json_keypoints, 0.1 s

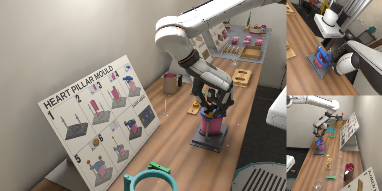R 314 447 135, 0 -3 -100, -79 -61 2, 0, tips 32 65 170, 33 74 175, 10 89 181, -14 60 81, -31 58 74. Base. Camera 25 1139 560, 56 -69 -46, -77 -63 0
{"arm": {"points": [313.8, 450.3, 255.3, 321.5, 453.3, 135.2, 305.6, 441.1, 135.6], "thumb": [32.4, 65.1, 169.8], "index": [32.6, 74.3, 174.9], "middle": [9.6, 88.9, 180.6], "ring": [-14.3, 59.6, 81.3], "little": [-30.9, 58.3, 73.6]}, "base": [0.0, 0.0, 0.000]}

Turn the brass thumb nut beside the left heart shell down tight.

{"arm": {"points": [311.3, 455.8, 253.9, 329.9, 469.1, 133.6, 291.3, 439.7, 134.2], "thumb": [21.4, 39.1, 175.8], "index": [33.6, 86.9, 177.1], "middle": [8.6, 95.9, 178.6], "ring": [-14.5, 57.7, 88.8], "little": [-29.9, 55.3, 82.6]}, "base": [0.0, 0.3, 0.001]}
